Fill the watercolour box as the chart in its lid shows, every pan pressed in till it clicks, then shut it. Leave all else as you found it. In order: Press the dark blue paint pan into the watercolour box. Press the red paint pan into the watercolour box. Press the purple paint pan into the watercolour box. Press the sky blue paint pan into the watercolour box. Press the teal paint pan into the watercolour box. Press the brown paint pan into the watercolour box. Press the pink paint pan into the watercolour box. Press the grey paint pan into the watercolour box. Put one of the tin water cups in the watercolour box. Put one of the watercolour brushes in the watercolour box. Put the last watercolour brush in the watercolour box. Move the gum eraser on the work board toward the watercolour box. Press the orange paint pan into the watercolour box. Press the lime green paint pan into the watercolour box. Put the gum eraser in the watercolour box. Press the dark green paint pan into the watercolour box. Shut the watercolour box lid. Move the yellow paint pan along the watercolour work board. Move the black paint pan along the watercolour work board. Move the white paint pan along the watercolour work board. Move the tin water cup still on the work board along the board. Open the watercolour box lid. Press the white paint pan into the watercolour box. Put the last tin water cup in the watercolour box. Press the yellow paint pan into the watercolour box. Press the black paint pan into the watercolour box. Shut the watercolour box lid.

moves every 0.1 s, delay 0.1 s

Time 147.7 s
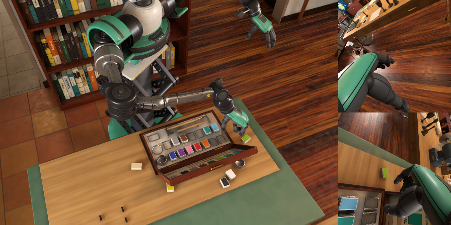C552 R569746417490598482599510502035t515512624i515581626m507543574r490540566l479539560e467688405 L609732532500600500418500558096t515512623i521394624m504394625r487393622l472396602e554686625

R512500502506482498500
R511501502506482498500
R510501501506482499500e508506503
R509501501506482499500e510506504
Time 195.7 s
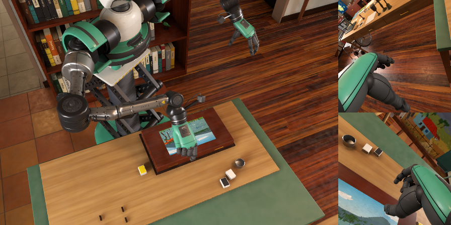C552 R527746392499600500541501409035t515512624i515582625m507543574r490540566l479539559e434688394 L588732522500600500418500558096t515512623i521394624m504394625r487393622l472396602e533686615

R545498469e538501507
R545498469499502499500e540502510
R545500469499502499500e542503513
R543507471499502499500e542506517
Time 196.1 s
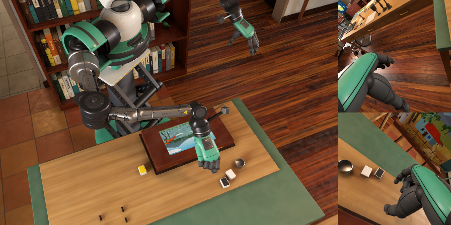C552 R546746379499600501539501408035t515512624i515582625m507543574r490540566l479539559e451688398 L588732522500600500419500558096t515512623i521394624m504394625r487393622l472396602e533687615

R538515474499502499500e541511519
R525519483e528511515
R511521492
R503513497
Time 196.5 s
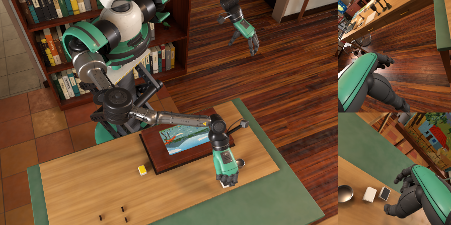C552 R557754372499600501537501407035t515512624i515582625m507543574r490540566l479539559e463693404 L588732522500600500419500558096t515512623i521394624m504394625r487393622l472396602e533687615

hold
hold
hold
R499505499t500504500i500497500
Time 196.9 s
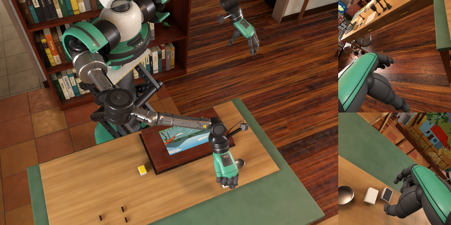C552 R557755371500600500537500407035t515512624i515582625m507543574r490540566l479539559e463693405 L588732522500600500419500558096t515512623i521394624m504394625r487393622l472396602e533687615

R499510499t500506500i500495500
R499513499i500495500
R499512500t501504500i500495500
R499510499t500504500i500495500
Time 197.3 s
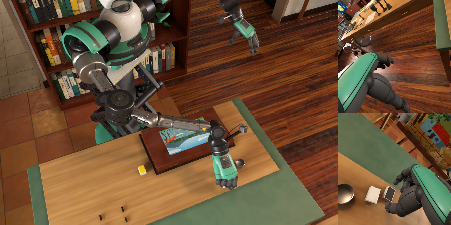C552 R557759371500600500537500407027t515518624i515577625m507543574r490540566l479539559e464696405 L588732522500600500419500558096t515512623i521394624m504394625r487393622l472396602e533687615

R500507499
R500503500t500504500i500496500
Rt500504500i500496500
Rt500504500
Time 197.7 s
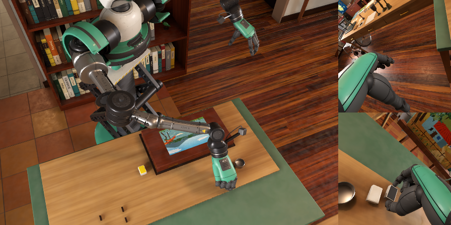C552 R557761371500600500537500407021t515522625i515572625m507543574r490540566l479539559e464697405 L588732522500600500419500558096t515512623i521394624m504394625r487393622l472396602e533687615

R500497500t500505500i500496500
R500490500t500505500i500496500
R499480500t500503499i500497499
R493468499t501508498i501492498m500500498r500501498l500500498
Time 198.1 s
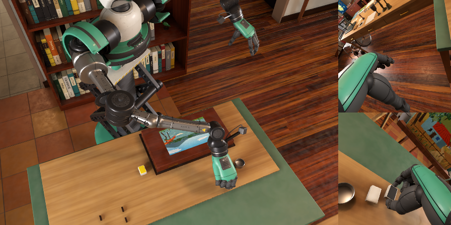C552 R557757371500600500537500407017t515524625i515570625m507543574r490540566l479539559e463695404 L588732522500600500419500558096t515512623i521394624m504394625r487393622l472396602e533687615

R484461499t501513496i502487496m500500497r500500497e480480488
R468469498t501514496i502487497l501500497e465482482
R454484496i502487497m500500497r500500497e452489480
R446496495501499500500m500500497r500500497l501501498e446496482
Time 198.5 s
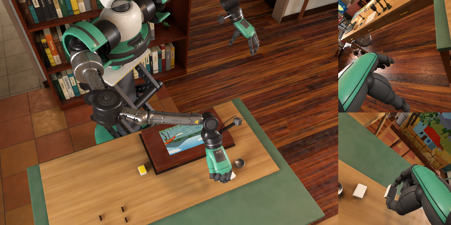C552 R545746370500600499537499407016t515526624i516569625m507543570r490540563l479539556e450689398 L588732522499600500419500558096t515512623i521394624m504394625r487393622l472396602e533687615

R445499495t501513497m500500497l500500498e444497486
R444500496m500500497r500500497l500500498
R444501497
R445499496m500500497r500501497l500501498
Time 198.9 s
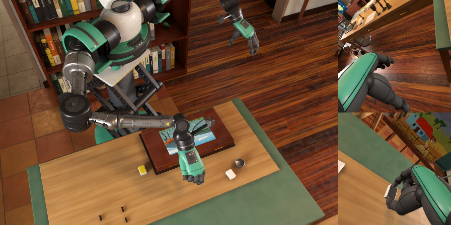C552 R522745368501600499538499407016t515526624i516569625m507543567r491540559l479539554e426688393 L588732522500600500419500558096t515512623i521394624m504394625r487393622l472396602e533687615

R445501496501499501500
R445504496
R447508496500499501500m500501498r499501498l500501498
R455521496
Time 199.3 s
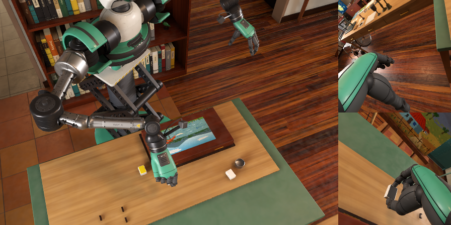C552 R499747366501600499539499408016t515526624i516569625m507544564r490541557l479541552e404689396 L587732522500600500419500558096t515512623i521394624m504394625r487393622l472396602e533687615

R466532497
R481534499m500501499r500502499l500501499
R493526499
R499516500
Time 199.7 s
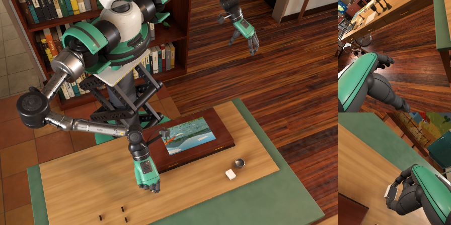C552 R490759365500600500539500408017t515526624i516569625m507545563r490543556l478542551e397691399 L587732522500600500419500558096t515512623i521394624m504394625r487393622l472396602e533687615

R500509500
hold
hold
hold
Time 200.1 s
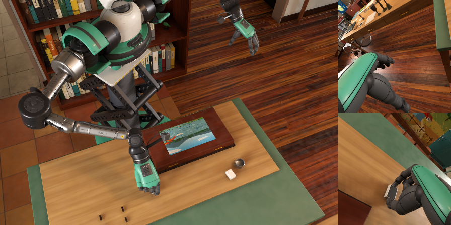C552 R490761365500600500539500408017t515526624i516569625m507545563r490543556l478542550e397692399 L588732522500600500419500558096t515512623i521394624m504394625r487393622l472396602e533687615

hold
hold
R500499500
hold
R500499500
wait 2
R500499500t501507499i500493499
R500498500t500499500i500499500
Ri500501500
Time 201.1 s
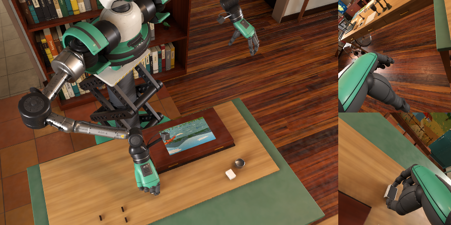C552 R490761365500600500539500408018t515525624i515570625m507545563r490543556l478542550e397692399 L588732522500600500419500558096t515512623i521394624m504394625r487393622l472396602e533687615

Rt500499500i501502500
R499498500t500499500i500502500
R499496500t500497500i500503500
R500489501t500490500i500509500m500499504r500498504l500498503
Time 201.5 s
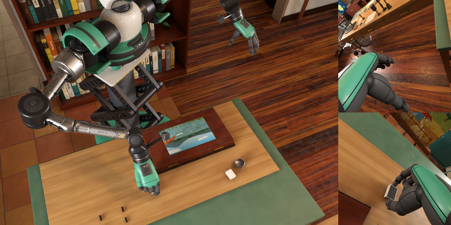C552 R490760365500600500539500408021t515523624i516572625m507545563r490543556l478542550e397692399 L588732522500600500419500558096t515512623i521394624m504394625r487393622l472396602e533687615

R502480501t500489500i499509500m500498507l500499503
R509468502m500499508r500498507l501498506e504492498
R519462504501499500500m500499507l501499503
R535471507500498500500r500500503l501498503
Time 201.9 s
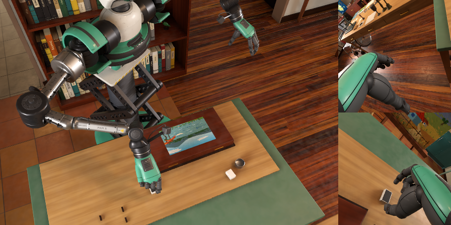C552 R494748366501600500539499408035t515512624i515581625m507544571r490541562l479540556e399689398 L587732522500600500419500558096t515512623i521394624m504394625r487393622l472396602e533686615

R548488509500497500500m499500503r500500502l501499503
R556496510500496500500r500500502l500500503
R556499510500497500500r500500502l500500502
R555499511500498500500m500500501r500500502l500500501e553497496
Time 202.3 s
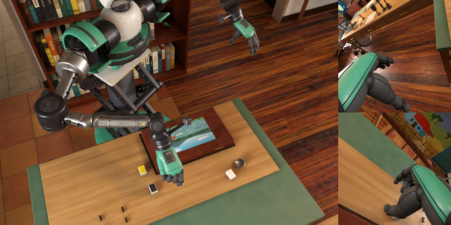C552 R515745370500600500544500410036t515512624i515581625m506543574r490541565l479539559e418689394 L588732522500600500419500558096t515512623i521394624m504394625r487393622l472396602e533687615

R554500511500498500500l500500501e553497500
R555499511500497499500e552499504
R555500511499497499500e552501508
R555500510499497500500
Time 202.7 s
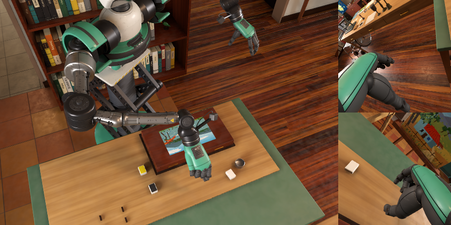C552 R538745375500600501547501412035t515512624i515581625m506543574r490541566l478539560e441688395 L588732522500600500419500558096t515512623i521394624m504394625r487393622l472396602e533687615

R554502510500497500500
R552509510500497499500
R546517509499498499500
R530523506
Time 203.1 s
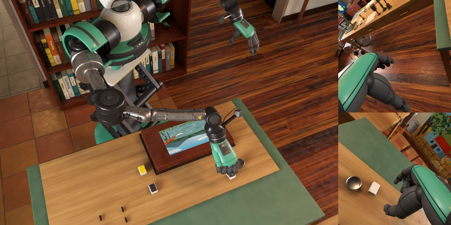C552 R560748379499600501550501414035t515512624i515581625m506543574r490541566l478539560e462691404 L588732522500600500418500558096t515512623i521394624m504394625r487393622l472396602e533687615

R513522502499499499500
R502514499
R499505499
hold
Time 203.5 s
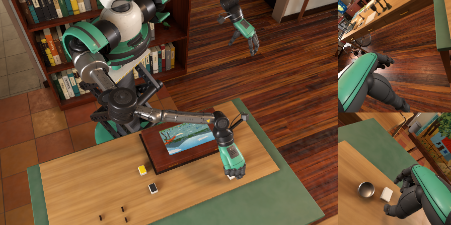C552 R564754380500600501551500414035t515512624i515581625m506543574r490541566l478539560e466694406 L588732522500600500419500558096t515512623i521394624m504394625r487393622l472396602e533687615

hold
R500505499t500503500i500497500
R500510498t500505500i500495500
R499513499i500495500e502502502
